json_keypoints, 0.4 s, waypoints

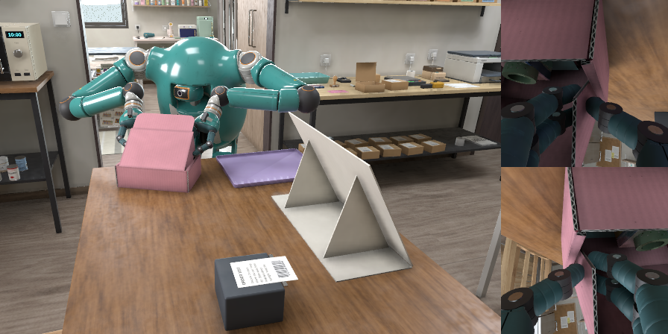R 511 -106 96, 74 23 -64, -22 97 9, 1, tips 0 -8 145, 12 11 148, -12 9 146. L 515 105 97, 73 -25 -64, 26 96 -8, 1, tips 0 9 144, 12 -11 148, -12 -7 147. Base. Camera 1697 445 545, -92 -12 -38, -13 99 2
{"right": {"points": [422.2, -132.9, 172.2, 513.2, -116.0, 95.0, 508.5, -95.4, 96.9], "thumb": [0.0, -8.3, 144.5], "index": [11.5, 11.2, 147.8], "middle": [-11.5, 8.9, 145.8]}, "left": {"points": [427.0, 134.3, 173.9, 517.3, 114.8, 96.6, 511.8, 94.4, 98.2], "thumb": [0.0, 9.3, 144.2], "index": [11.5, -10.6, 147.9], "middle": [-11.5, -7.4, 146.7]}, "base": [0.0, 0.0, 0.000]}

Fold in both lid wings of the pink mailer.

{"right": {"points": [414.9, -138.4, 197.5, 500.7, -144.0, 106.9, 485.7, -76.9, 114.9], "thumb": [0.0, -38.3, 145.1], "index": [11.5, 35.5, 147.1], "middle": [-11.5, 35.8, 146.4]}, "left": {"points": [420.7, 140.8, 200.7, 506.3, 145.3, 109.7, 489.0, 77.8, 117.0], "thumb": [0.0, 40.3, 144.9], "index": [11.5, -35.0, 147.2], "middle": [-11.5, -34.6, 147.0]}, "base": [0.1, 0.1, 0.000]}
